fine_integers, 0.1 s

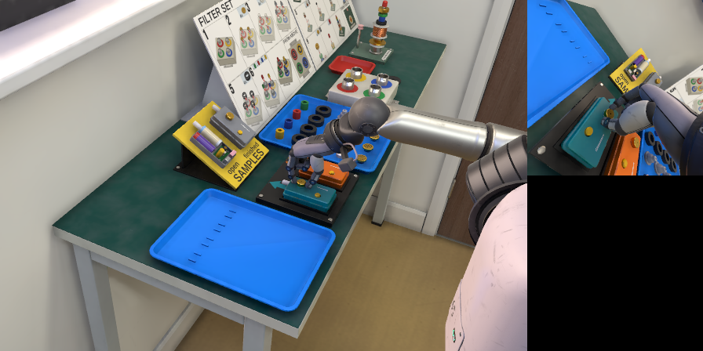R 371 -407 51, 3 -1 -100, 98 -17 3, 8, tips 12 25 104, 13 55 106, 6 37 56, -8 35 49. Base. Camera 259 443 697, 17 -78 -60, -96 -26 6
37113,-40700,5088,23847,20005,260,842,1238,2517,10430,1275,5530,10578,582,3708,5623,-820,3525,4942,0,0,0

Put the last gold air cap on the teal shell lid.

37108,-40708,5056,23849,20005,260,1163,1235,2236,10423,1266,5674,10583,573,3697,5655,-818,3527,4934,-5,-22,-1
